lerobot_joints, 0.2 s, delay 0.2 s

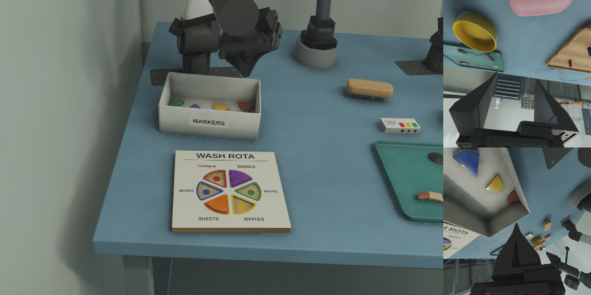R joints 2 -16 126 74 58 -60, 219 -237 96, -7 52 -85, -86 39 32, 0. L joints -11 -31 133 41 74 -21, 310 318 121, 62 -15 -77, 25 97 1, 75. Camera 897 -433 484, -76 18 -63, 19 98 7
{"right_j1.pos": 2.2, "right_j2.pos": -16.1, "right_j3.pos": 125.7, "right_j4.pos": 73.9, "right_j5.pos": 58.3, "right_j6.pos": -60.1, "right_grip.pos": 0, "left_j1.pos": -11.2, "left_j2.pos": -31.1, "left_j3.pos": 133.1, "left_j4.pos": 41.0, "left_j5.pos": 74.3, "left_j6.pos": -20.7, "left_grip.pos": 100}

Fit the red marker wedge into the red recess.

{"right_j1.pos": 4.1, "right_j2.pos": -17.4, "right_j3.pos": 126.6, "right_j4.pos": 74.1, "right_j5.pos": 59.4, "right_j6.pos": -64.3, "right_grip.pos": 0, "left_j1.pos": -11.2, "left_j2.pos": -31.1, "left_j3.pos": 133.1, "left_j4.pos": 41.0, "left_j5.pos": 74.3, "left_j6.pos": -20.7, "left_grip.pos": 100}
